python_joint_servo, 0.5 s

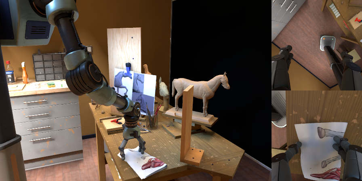R joints -21 28 79 31 -59 25, 255 -433 797, 1 -1 -100, 86 -52 1, 86, tips 0 -50 146, 12 53 148, -12 52 148. L joints 14 125 137 -55 76 -51, 313 328 1377, 0 0 -100, 0 -100 0, 126, tips 0 75 145, 12 -74 147, -12 -74 147. Torso joints 939. Camera -561 -846 1353, 87 42 -25, 43 -90 -1
right.servo_j([-0.365, 0.494, 1.375, 0.534, -1.024, 0.439])
right.gripper.move(0.086)
right.move_thumb(0.000, -0.050, 0.146)
right.move_index(0.012, 0.053, 0.148)
right.move_middle(-0.012, 0.052, 0.148)
left.servo_j([0.241, 2.183, 2.400, -0.963, 1.319, -0.898])
left.gripper.move(0.126)
left.move_thumb(0.000, 0.075, 0.145)
left.move_index(0.012, -0.074, 0.147)
left.move_middle(-0.012, -0.074, 0.147)
torso.move(0.939)

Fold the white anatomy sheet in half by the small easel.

right.servo_j([-0.373, 0.485, 1.372, 0.527, -1.014, 0.439])
right.gripper.move(0.059)
right.move_thumb(0.000, -0.038, 0.145)
right.move_index(0.012, 0.043, 0.147)
right.move_middle(-0.012, 0.042, 0.146)
left.servo_j([0.236, 2.199, 2.398, -0.953, 1.307, -0.906])
